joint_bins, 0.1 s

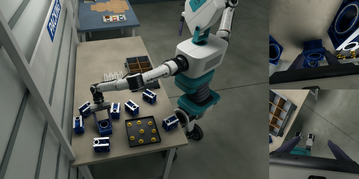R joints 150 41 -110 109 -43 97 -118, 330 -173 329, 0 0 -100, 0 -100 0, 128. L joints 26 103 -61 76 85 -88 140, 109 744 30, -58 19 -79, -32 -95 0, 75. Torso joints 322. Base. Camera -566 973 1038, 59 -41 -70, -58 -81 -1

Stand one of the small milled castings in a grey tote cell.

128 128 128 128 128 128 128 255 128 129 129 129 128 127 128 129 128 128 128 128
